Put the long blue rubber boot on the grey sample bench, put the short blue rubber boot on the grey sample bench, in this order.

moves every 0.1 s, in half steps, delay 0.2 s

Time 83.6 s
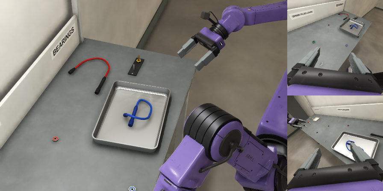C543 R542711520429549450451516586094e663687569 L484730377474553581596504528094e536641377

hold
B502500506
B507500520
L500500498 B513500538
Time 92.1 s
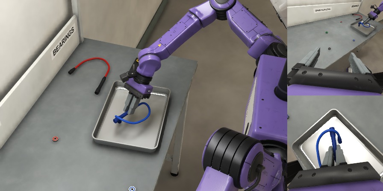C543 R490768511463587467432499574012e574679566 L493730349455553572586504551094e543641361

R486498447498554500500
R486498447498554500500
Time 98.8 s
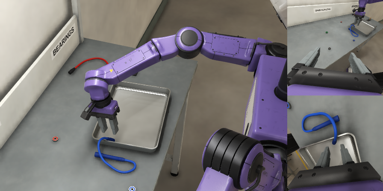C543 R475773491518598489409521537035e541694523 L493730349455553572586504551094e543641361

R507540487
R505534490
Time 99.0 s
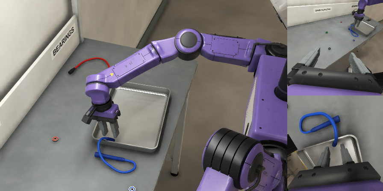C543 R476776489518598490409520537035e541695523 L493730349455553572586504551094e543641361

hold
hold
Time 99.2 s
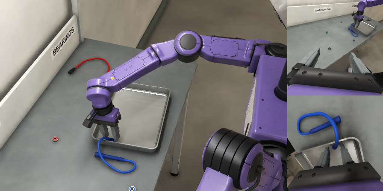C543 R476779489517598490409520537035e541697522 L493730349455553572586504551094e543641361

R502504500
hold
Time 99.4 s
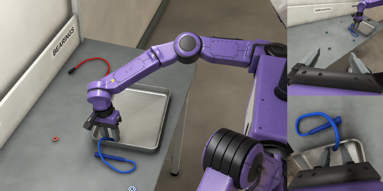C543 R477780488518598490409520537035e541698522 L493730349455553572586504551094e543641361

hold
hold
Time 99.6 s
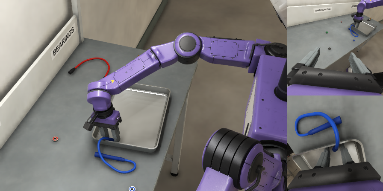C543 R477780488517598490409520537035e541698522 L493730349455553572586504551094e543641361

R500500500500500500465
hold
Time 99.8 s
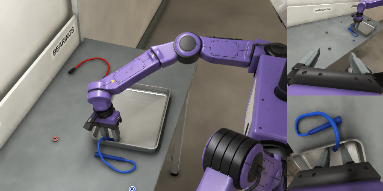C543 R477780488517598490409520537032e541698522 L493730349455553572586504551094e543641361

hold
hold
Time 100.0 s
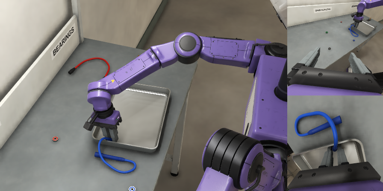C543 R477780489517598490409520537015e541698522 L493730349455553572586504551094e543641361

hold
hold
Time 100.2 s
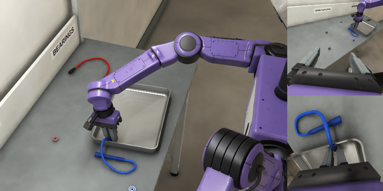C543 R477780489517598490409520537015e541698522 L493730349455553572586504551094e543641361

R500482500
R500460500
R500440500500496502500
